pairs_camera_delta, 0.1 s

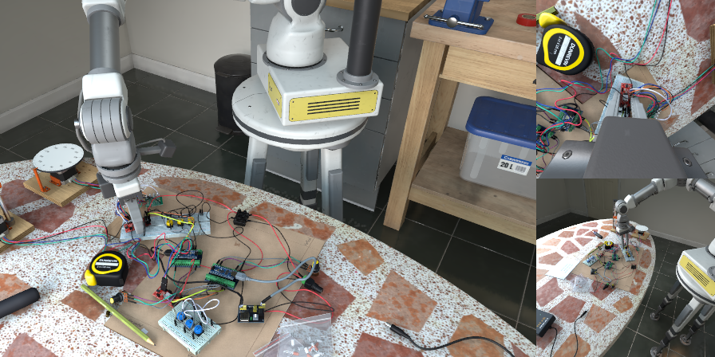R -243 80 866, -1 68 73, -42 -67 62, 19. Camera 625, 1 -79 -62

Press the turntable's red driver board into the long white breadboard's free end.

position x=+1 y=+8 z=+9 rotation rx=+1.7 ry=+2.6 rz=-0.2 grip=-10
